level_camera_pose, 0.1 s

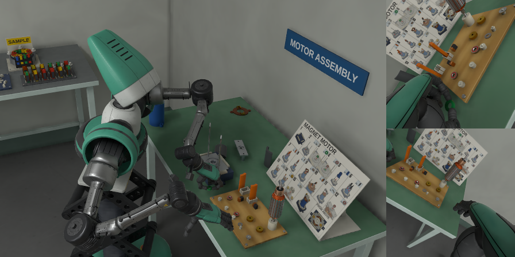R 79 992 940, 1 100 1, 94 -1 35, 96, tips 16 -23 118, 21 116 118, 4 117 119, -12 117 116, -28 113 96. L 107 1124 1285, 0 99 14, -100 1 -1, 7, tips 18 -31 107, 18 -61 108, 6 -44 66, -10 -42 58, -22 -41 53. Base. Camera 1161, 2 54 84, 100 -3 0
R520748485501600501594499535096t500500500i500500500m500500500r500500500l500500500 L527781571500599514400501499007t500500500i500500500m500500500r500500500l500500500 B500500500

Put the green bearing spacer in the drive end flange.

Rl500501499 L516780579498599514400500490000t500498498i501505498r499500499l500500499
